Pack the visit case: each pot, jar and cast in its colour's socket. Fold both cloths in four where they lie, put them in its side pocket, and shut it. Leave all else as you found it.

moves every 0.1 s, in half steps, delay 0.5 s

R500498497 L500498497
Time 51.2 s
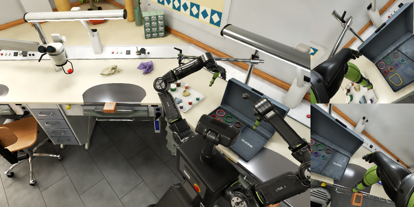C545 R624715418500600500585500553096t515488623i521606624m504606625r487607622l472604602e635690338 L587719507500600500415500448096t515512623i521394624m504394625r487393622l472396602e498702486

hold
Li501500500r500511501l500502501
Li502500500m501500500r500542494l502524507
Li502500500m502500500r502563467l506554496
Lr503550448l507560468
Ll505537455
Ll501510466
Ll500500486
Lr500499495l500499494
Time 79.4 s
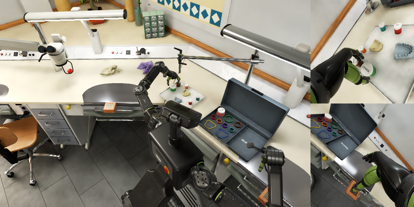C545 R623747383500600500562500578096t515488623i521606624m504606625r487607622l472604602e597740300 L523790590500600500401500483065t515493625i524413626m506414625r490460566l479461559e459752527

L501516501m500501500
L501520501m500500501
L500520503m500501500
L500520503i500501500
L501520501
L501512499m500499500
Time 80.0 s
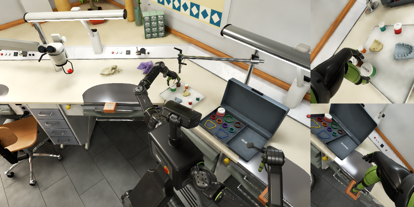C545 R623747383500600500562500578096t515488623i521606624m504606625r487607622l472604602e597740300 L523791590500600500401500483065t515493625i524413626m506414625r490460566l479461559e459753527

L501502499m500499500
hold
Lt500495500i500506500m500506500
Lt500489500i500512500m500512500
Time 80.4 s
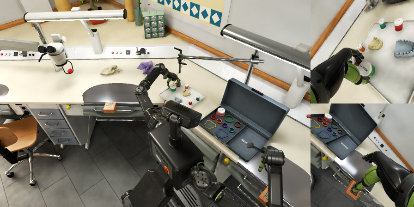C545 R623747383500600500562500578096t515488623i521606624m504606625r487607622l472604602e597740300 L523796591500600499401500483064t515493625i524414625m506415625r490460566l479461559e459754527

Lt500489500i500512500m500512500
Lt500490500m500510500
Lt500498499i499501499m500501499
Lt501489498i499504499m500504498r500500498l500499499
Lt501481497i499508499m500507498r500500497l501500497
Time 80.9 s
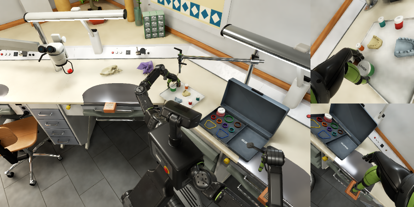C545 R623747383500600500562500578096t515488623i521606624m504606625r487607622l472604602e597740300 L523797591500600500401500483058t515490625i524418626m506417625r490460566l479461559e459754527

Lt501479497i499509499m500509498r500500497l501500497
Lt501479496i499511498m500511497r500500497l501499497
Li499512498m500512497r500500497l501500497
Lr500500497l500500498
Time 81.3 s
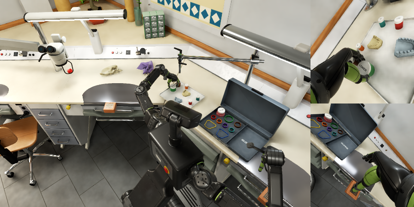C545 R623747383500600500562500578096t515488623i521606624m504606625r487607622l472604602e597740300 L523797591500600500401500483049t515487625i524424625m506423626r490460566l479461559e460754527

Lr500499497l500500498
hold
Lt502478496r500499497l500499498
L499490499
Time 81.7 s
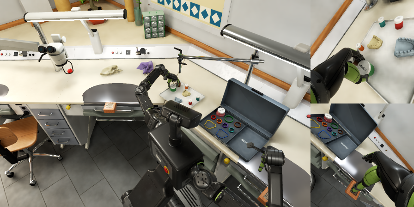C545 R623747383500600500562500578096t515488623i521606624m504606625r487607622l472604602e597740300 L523797591500600500401500483046t515485624i524424625m507423625r490460562l479460555e459754527

L499480499
L498468496r500499499l500499499
L495460490
L483458474501498501500
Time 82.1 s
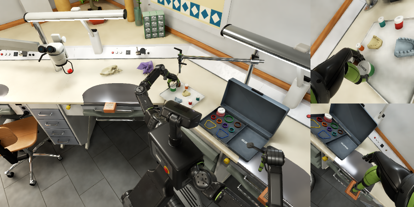C545 R623747383500600500562500578096t515488623i521606624m504606625r487607622l472604602e597740300 L523797591500600500401500483046t515485624i524425625m507424625r490459558l479460553e459754527

L474460458500494500500
L469460448500492500500
L473464443500492500500
L489474431500490500500
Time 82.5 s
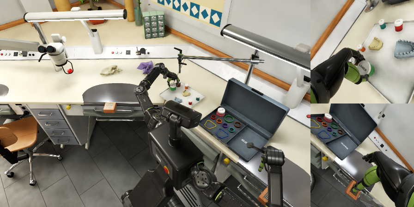C545 R623747383500600500562500578096t515488623i521606624m504606625r487607622l472604602e597740300 L522792591500600500401500483046t515485624i524425625m507424625r490458557l478459551e459753527

L507484417500490500500e444468458
L516488410500488500500e451478462
L520490411500488500500e463480467
L534492417499486499500
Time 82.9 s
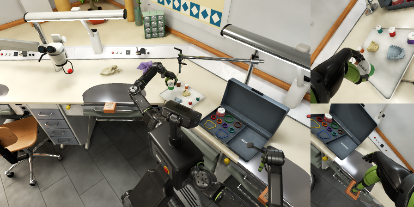C545 R623747383500600500562500578096t515488623i521606624m504606625r487607622l472604602e597740300 L516784581500600500402500478046t515485624i524425625m507424625r490458557l478459551e446746521

L547500421497486500500
L554496425500484500500
L554498425500484500500
L552498423499484499500
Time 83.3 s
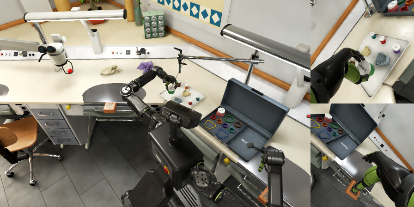C545 R623747382500600500562500578096t515488623i521606624m504606625r487607622l472604602e597740300 L519781563500600501405501469046t515485624i524425625m507424625r490458557l478459551e435740512

L554498425499484499500
L560498430497486500500t503478496m499511497r499499499l500499500
L566500438497490500500
L573500445500492500500
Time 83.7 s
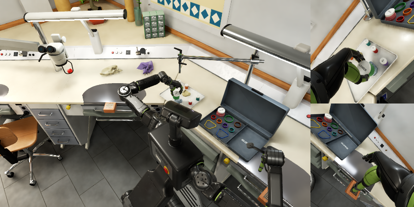C545 R623747382500600500562500578096t515488623i521606624m504606625r487607622l472604602e597740300 L529781545500600501409500459046t515485624i524425625m507424625r490458557l478459551e435738512

L578500449500492500500
L579500450500492500500e610560548
L577500450500494500500
L578500449500494500500
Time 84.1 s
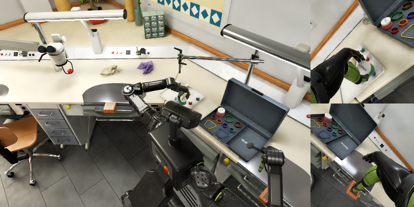C545 R623747382500600500562500578096t515488623i521606624m504606625r487607622l472604602e597740300 L541781530500600500413500450046t516485624i524425625m506424625r490457556l478458551e444744520

L578500449499492501500
L575500449500492500500
L575500449500494500500
L575500449500494500500
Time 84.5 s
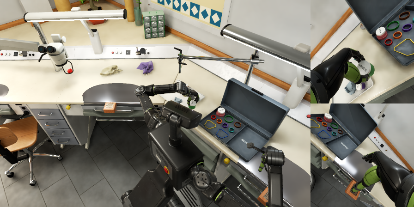C545 R623747382500600500562500578096t515488623i521606624m504606625r487607622l472604602e597740300 L558782520500600500416500445046t516485624i524425625m506424625r489457556l478458551e467757530

L577500450500494500500
L577500450500494500500t501478496
L574500453500494500500e588486474
L569504471501496499500e564476479
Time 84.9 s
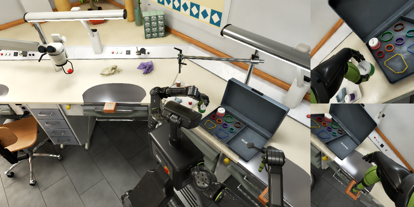C545 R623747382500600500562500578096t515488623i521606624m504606625r487607622l472604602e597740300 L575782509500600500419500441046t516485624i524425625m506424625r489457556l478458551e494763531

L566506489501498499500e553482480
L562510499
L564510503
L564512503
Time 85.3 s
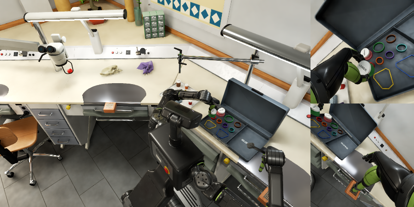C545 R624747382500600500562500578096t515488623i521606624m504606625r487607622l472604602e597740300 L592782498499600499422499437046t516485624i524425625m506424625r489457556l478458551e516763526

L561512504
L546514506
L527518508t500478496
L518520510
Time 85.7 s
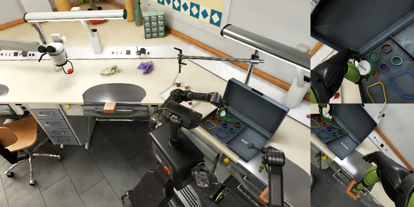C545 R623747382500600500562500578096t515488623i521606624m504606625r487607622l472604602e597740300 L606784497499600500423499436046t516485624i524425625m506424625r489457556l478458551e526761521

L513520512
L507516507
L504510504
hold
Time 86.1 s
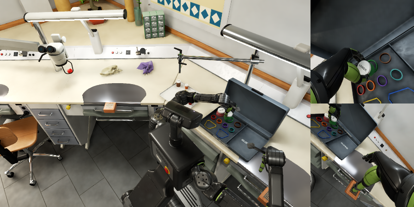C545 R624747382500600500562500578096t515488623i521606624m504606625r487607622l472604602e597740300 L617788498499600500423499437046t515485624i524425625m506424625r489457556l478458551e533762517

hold
hold
hold
hold
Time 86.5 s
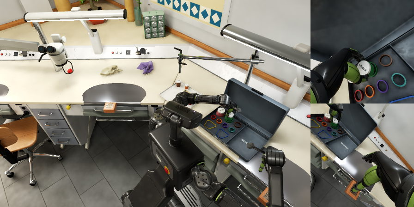C545 R623747382500600500562500578096t515488623i521606624m504606625r487607622l472604602e597740300 L620792499500600500423500437046t514485624i524425625m506424625r489457556l478458551e533764516

L495498503
hold
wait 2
L500500500
L500504500
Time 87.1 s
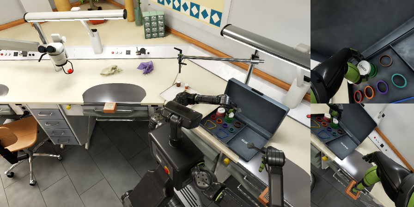C545 R624747382500600500562500578096t515488623i521606624m504606625r487607622l472604602e597740300 L620792500500600500423500437046t514485624i524425625m506424625r489457556l478458551e533764516

L499506501
L499506501
L499506501
L497506500
L496506502t502479497i498511498m500510498
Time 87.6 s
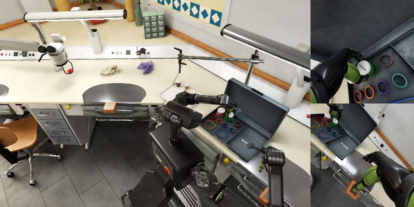C545 R624747382500600500562500578096t515488623i521606624m504606625r487607622l472604602e597740300 L620793500500600500423500437046t514485624i524425625m506424625r489457556l478458551e533764516

hold
hold
L497500503
L496496502
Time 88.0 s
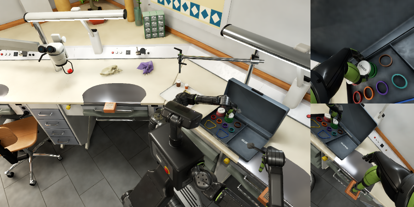C545 R623747382500600500562500578096t515488623i521606624m504606625r487607622l472604602e597740300 L620794499500600500423500437046t514485624i524425625m506424625r489457556l478458551e533765516

L497496500500498500500
L499498499t502477496i499510498
L500500497
L499502499
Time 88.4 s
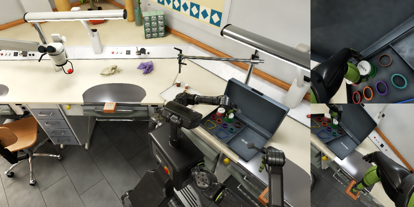C545 R624747382500600500562500578096t515488623i521606624m504606625r487607622l472604602e597740300 L620794499500600500423500437046t515486624i524426625m506424625r489457556l478458551e533765516

L497504500
L496504502
hold
hold
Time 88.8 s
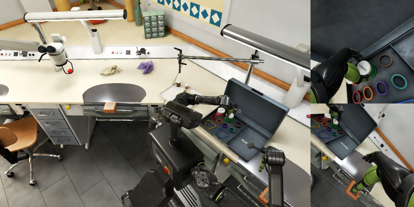C545 R624747382500600500562500578096t515488623i521606624m504606625r487607622l472604602e597740300 L620794499500600500423500436046t515486624i524425625m506424625r489457556l478458551e533765516

hold
L497502500
L497506500
L497508500
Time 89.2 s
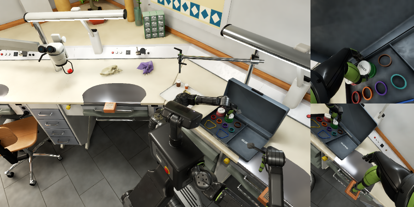C545 R623747382500600500562500578096t515488623i521606624m504606625r487607622l472604602e597740300 L620795499500600500423500436046t515486624i524425625m506424625r489457556l478458551e533765516

L499506501
hold
L497500500
hold
hold
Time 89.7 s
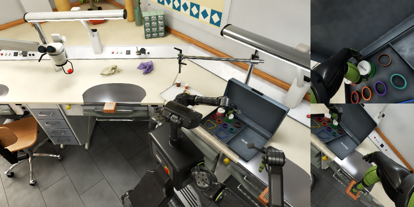C545 R624747382500600500562500578096t515488623i521606624m504606625r487607622l472604602e597740300 L620796499500600500423500436046t515486624i524425625m506424625r489457556l478458551e533766516

Lt501483498i499508499m500508498
Lt500494500i500503500m500503500
Lt500501500i500499500m500499500
Lt500503500i500497500m500497500
Lt500505500i500495500m500495500
Lt500506500i500491500m500492500r500502504l501502503
Lt500503500i500493500m500494500r500501503l500501503
Lt501500500i500497500m500497500r501502506l500501504
Lr500500504
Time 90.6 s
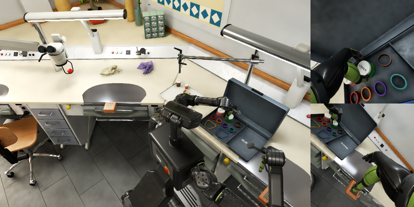C545 R624747382500600500562500578096t515488623i521606624m504606625r487607622l472604602e597740300 L620797499500600500423500436050t515488625i524423626m506422626r489457556l478458551e533767516

Lt500499500r500500504l501502504
Lr500500502
Lr500500502l501501503
Lr500500502
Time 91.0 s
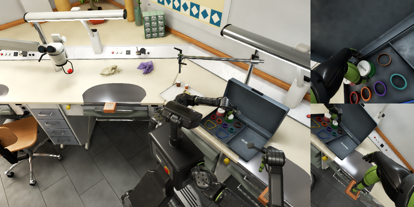C545 R624747382500600500562500578096t515488623i521606624m504606625r487607622l472604602e597740300 L620797499500600500423500436062t515492625i524415626m506415626r490459560l478459554e533767516

L497496500
L497490500r500501501l500500501
L497482500e500484503
L497470500
L494462500m500501500
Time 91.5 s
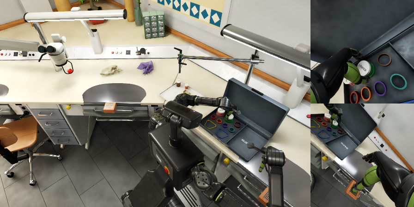C545 R624747382500600500562500578096t515488623i521606624m504606625r487607622l472604602e597740300 L620797499500600500423500436061t515491625i524416626m506415626r490459565l479461559e533767516

L480458498t500495500i499502500m500503500r500500499l500500499
L464456498t500498500i500501500m500502500r500500501l501500500
L449462503t500494500i500503500m500503500r500500499l501500500
L438468509500502500500t500501500i500501500m500500499r500500501
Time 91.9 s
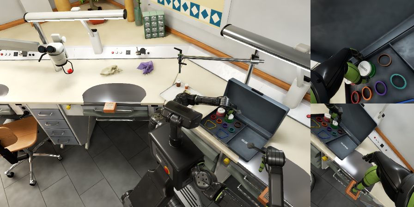C545 R624747382500600500562500578096t515488623i521606624m504606625r487607622l472604602e597740300 L620793499500600500423500436061t515491625i524416626m506415626r490460566l478461560e533764516

L428480521500504500500t500501500
L421492531499504501500
L417498539499504501500
L416498537500504500500t500499500i500501500
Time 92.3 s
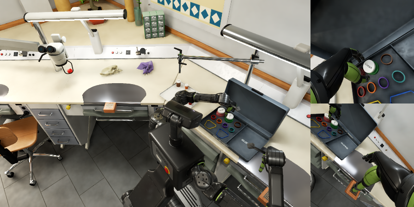C545 R624747382500600500562500578096t515488623i521606624m504606625r487607622l472604602e597740300 L614785499500600500423500436056t515488625i524417626m506418626r490460566l479461559e530761519

L416496537500504500500i500500499m500501501e411496528
L417496536499506501500m500500501e406490524
L416496537m500501500
L417496539500504500500t500499500i500501501
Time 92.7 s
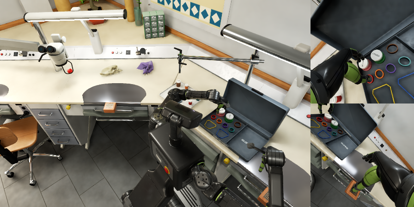C545 R623747382500600500562500578096t515488623i521606624m504606625r487607622l472604602e597740300 L598783505500600500421500438056t515489625i524418626m506417625r490460566l479461559e515762526

L417498539500504500500i500501501
L417498536500506500500
L417496536
L416496537500504500500
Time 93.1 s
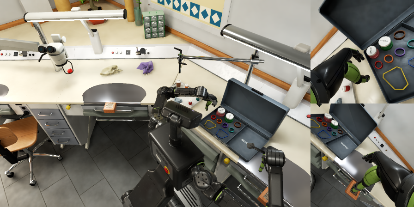C545 R623747382500600500562500578096t515488623i521606624m504606625r487607622l472604602e597740300 L580783513500600500419500441055t515488625i524418625m506418625r490460566l479461559e495760531

L417496536500504500500m500501501
L419496537500504500500m500500501
L420496539500506500500t500495500i500503500m500502500r500500499l500500499
L422496543500506500500t500499500i500501500m500501500l499500500
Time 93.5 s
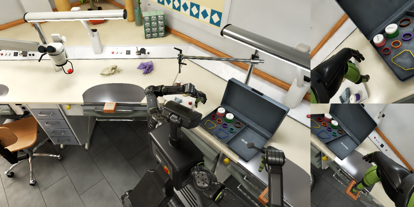C545 R623747382500600500562500578096t515488623i521606624m504606625r487607622l472604602e597740300 L562782521501600500417501444054t515487625i524419626m506418625r490460566l479461559e472757531

L434498556500506500500l500500501
L446498570499506501500l500500501
L453498576499508501500t500501500e472488478
L455500578500508500500e481492483
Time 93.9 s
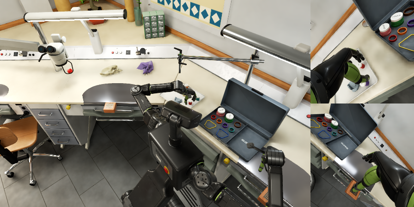C545 R623747382500600500562500578096t515488623i521606624m504606625r487607622l472604602e597740300 L545782529501600500415501447052t515486625i524420626m506419626r490460566l479461559e448747522

L453500576501508499500e485498487
L452500575501508501500e493500493
L452496575501506501500
L453498573500506500500
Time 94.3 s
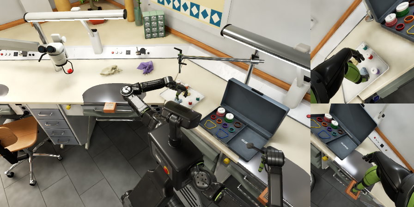C545 R623747382500600500562500578096t515488623i521606624m504606625r487607622l472604602e597740300 L532782543500600500413500451051t515486625i524420626m506420626r490460566l479461560e437741514

L460500574500508500500
L473500572
L500502569501504501500
L525504568
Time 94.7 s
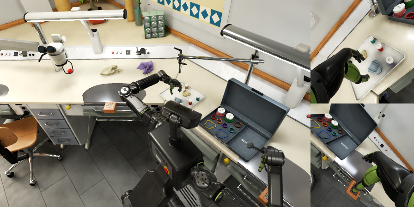C545 R623747382500600500562500578096t515488623i521606624m504606625r487607622l472604602e597740300 L522782560500600500410500456051t515486625i524420626m506420626r490460566l478461560e435740512

L536506567
L539506567
L538506566500500500500
L538506563
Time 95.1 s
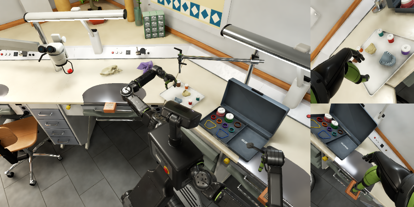C545 R623747382500600500562500578096t515488623i521606624m504606625r487607622l472604602e597740300 L517782576500600500408500460051t515486625i524420626m506420626r490460566l478461560e440743517

L536506553
L534508543
L529508531
L525508520
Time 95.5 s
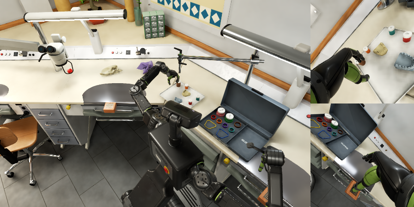C545 R623747383500600500562500578096t515488623i521606624m504606625r487607622l472604602e597740300 L524784591500600499408500460051t515486625i524420626m506420626r490460566l478461560e456751526

L516506512
L510502507
hold
L501498499
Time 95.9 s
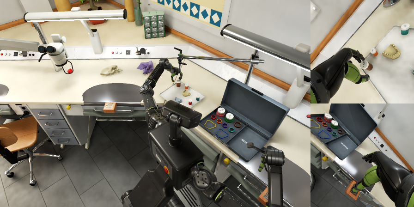C545 R623747383500600500562500578096t515488623i521606624m504606625r487607622l472604602e597740300 L532786601500600499408500460051t515486625i524420626m506420626r490460566l478461560e472754531

hold
hold
hold
hold
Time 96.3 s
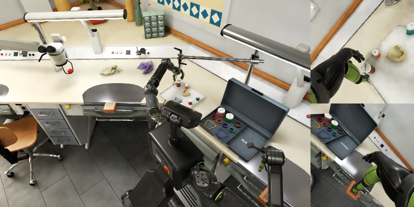C545 R623747383500600500562500578096t515488623i521606624m504606625r487607622l472604602e597740300 L534787603500600500408500460051t515486625i524420626m506420626r490460566l478461560e477754532

hold
L501496496
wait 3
L500506500m500501500
L501514501t500499500i500501500
L503518500
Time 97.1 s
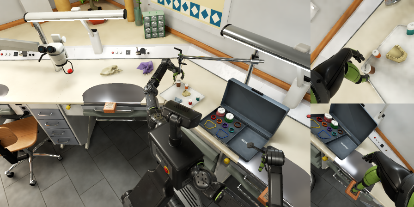C545 R623747383500600500562500578096t515488623i521606624m504606625r487607622l472604602e597740300 L535787603500600500408500460051t515486625i524420626m506420626r490460566l478461560e476754532

L503518500m500501500
L501518501t500499500i500501500
L501516501
L500510500
hold
